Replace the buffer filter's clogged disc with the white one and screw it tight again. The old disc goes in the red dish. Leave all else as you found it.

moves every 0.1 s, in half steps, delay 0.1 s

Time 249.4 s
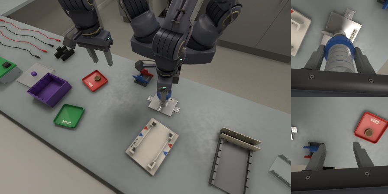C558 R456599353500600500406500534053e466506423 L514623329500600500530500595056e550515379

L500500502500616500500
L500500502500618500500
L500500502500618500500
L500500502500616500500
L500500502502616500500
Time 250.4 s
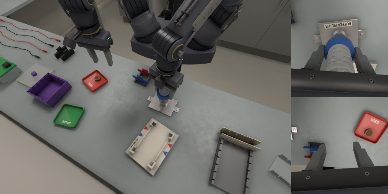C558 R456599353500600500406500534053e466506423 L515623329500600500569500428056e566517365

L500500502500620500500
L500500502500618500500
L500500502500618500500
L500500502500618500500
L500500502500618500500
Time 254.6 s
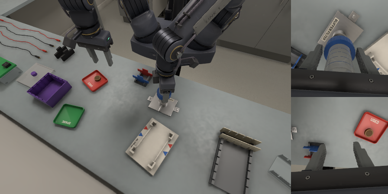C558 R456599353500600500406500534053e466506423 L514623329500600500511500401066e570519361

L502500502500386500500
L502498502500388500500
L500498502500388500500
L500498502500386500500
L500500502500384500500
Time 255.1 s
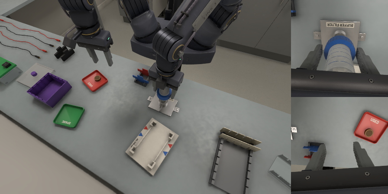C558 R456599353500600500406500534053e466506423 L514623329500600500590500456066e564516367

L502498502500386500500
L502498502500386500500
L502498502500386500500
L500500502500386500500
L500500502500388500500
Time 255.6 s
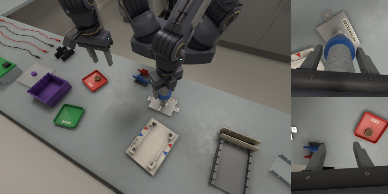C558 R456599353500600500406500534053e466506423 L514623329500600500585500553066e556515374

L500498500500388500500
L502498502500386500500
L502498502500388500500
L502500502500392500500
L502500500500408500500
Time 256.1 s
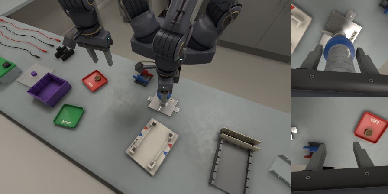C558 R456599353500600500406500534053e466506423 L514623329500600500502500600066e547515381

L502500502500442500500
hold
hold
L502498502500502498460
L500498502500502500460
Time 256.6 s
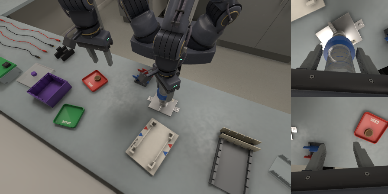C558 R456599353500600500406500534053e466506423 L514623329499600500459500591066e543517385

L500498502498500500460
hold
L503500504500500500490
L503500504500500500490
L502500502500506500490
L503500504500538500500
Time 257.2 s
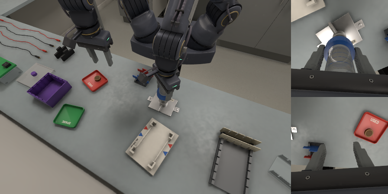C558 R456599353500600500406500534053e466506423 L514623329500600500459500591056e543517385

L503500504500572500500
L503500504500600500500
L502500502500612500500
L502500502500620500500
L502500502500620500500
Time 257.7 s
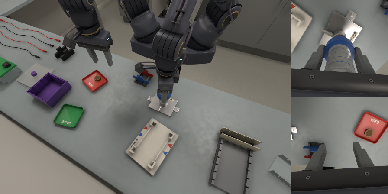C558 R456599353500600500406500534053e466506423 L514623329500600500520500598056e549515380

L502500502500616500500
L502500502500618500500
L502500500500620500500
L502500500500620500500
L500500500500616500500
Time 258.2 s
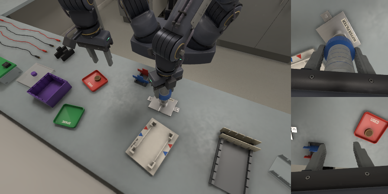C558 R456599353500600500406500534053e466506423 L514623330500600500595500530056e558515372

L500500500500618500500
L500500500500616500500
L500500500500616500500
L500500500500620500500
L498500500500618500500
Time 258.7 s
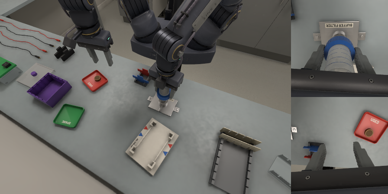C558 R456599353500600500406500534053e467506423 L515623330500600500582500442056e566517365

L498500500500618500500
L498500500500620500500
L498500502500620500500
L498500502500618500500
L498500502500618500500
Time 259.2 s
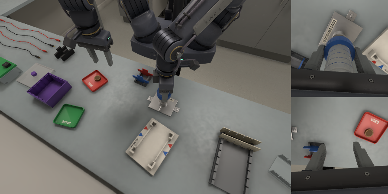C558 R456599353500600500406500534053e466506423 L515623329500600500480500402056e572520359

L498500502500618500500
L498500502500620500500
L499500504500620500500
L499500504500618500500
L499500504502616500500
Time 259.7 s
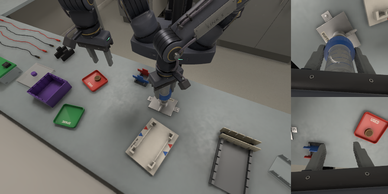C558 R456599353500600500406500534053e466506423 L515623329500600499406500467056e578524353

L499500504502604500500
L501500504500592500500
L501500504500576500500
L501500504500562500500
L501498504500550500500
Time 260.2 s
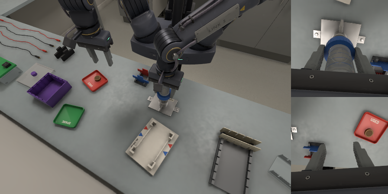C558 R456599353500600500406500534053e466506423 L514623329500600499413500550056e582529348

L501498504500542500500
L501498504500540500500
L500498502500538500500
L500500502500530500500
hold
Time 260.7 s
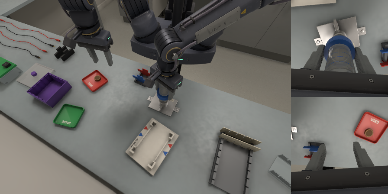C558 R456599353500600500406500534053e466506423 L514623329500600500436500576058e584531346

hold
hold
L500500502500504500518
hold
hold
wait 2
